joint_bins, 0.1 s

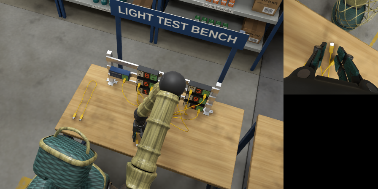R joints 119 15 12 116 -48 -24 42, 565 -210 892, -21 2 -98, 0 100 2, 35. Torso joints 813. Base. Camera -191 -264 2591, 54 4 -84, 11 -99 3

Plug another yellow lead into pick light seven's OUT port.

126 129 130 126 128 121 122 80 128 128 128 128
